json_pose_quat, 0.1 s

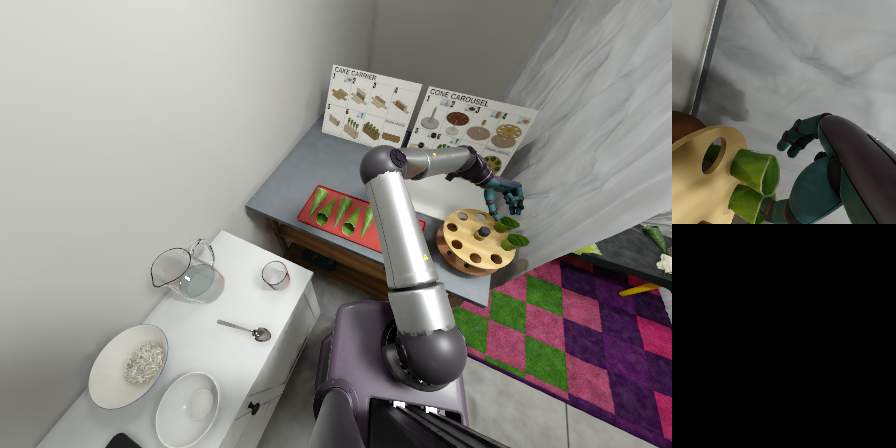R 489 -317 170, -75 -40 -52, 47 -88 0, 56, tips 15 11 124, 24 82 125, 6 82 126, -10 40 65, -21 39 59. Base. Head 8 58. Camera 12 163 760, 52 7 -85, 14 -99 0
{"arm": {"position": [0.489, -0.317, 0.170], "rotation": [0.119, 0.847, 0.209, -0.474], "gripper": 0.056, "thumb": [0.015, 0.011, 0.124], "index": [0.024, 0.082, 0.125], "middle": [0.006, 0.082, 0.126], "ring": [-0.010, 0.040, 0.065], "little": [-0.021, 0.039, 0.059]}, "base": [0.000, 0.000, 0.000], "head": [0.141, 1.012]}

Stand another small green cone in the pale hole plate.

{"arm": {"position": [0.492, -0.269, 0.187], "rotation": [0.111, 0.888, 0.173, -0.412], "gripper": 0.055, "thumb": [0.015, 0.012, 0.124], "middle": [0.006, 0.083, 0.126], "ring": [-0.010, 0.040, 0.066], "little": [-0.021, 0.039, 0.060]}}
